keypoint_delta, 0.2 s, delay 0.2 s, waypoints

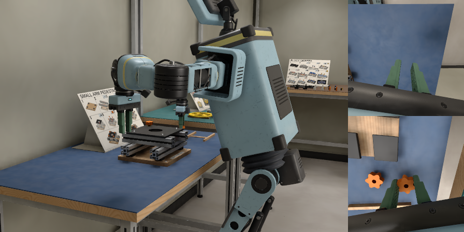R 48 491 2426, 0 100 0, 22 0 98, 30. L -167 313 1491, 0 100 0, -62 0 -79, 22. Base. Camera 525, 0 17 98, 100 -1 0

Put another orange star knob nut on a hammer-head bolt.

R500470480517500529483500471 L499500499500501500500501501 B500500500
